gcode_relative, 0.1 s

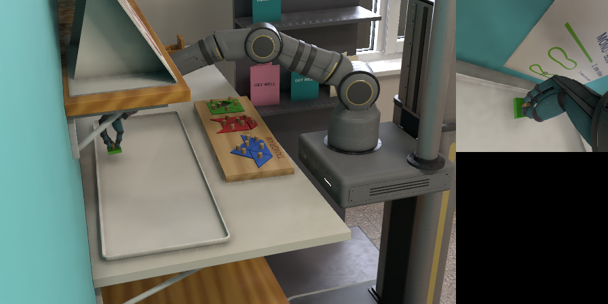R 667 -200 53, 0 0 -100, 79 -62 0, 7, tips 13 28 104, 20 48 105, 6 48 105. Base. Camera 729 1294 736, -22 -87 -44, -96 26 -3

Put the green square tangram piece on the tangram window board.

G91 G1 X-20.1 Y-14.3 Z3.4 A0.0 B0.0 C-2.9 S4.0
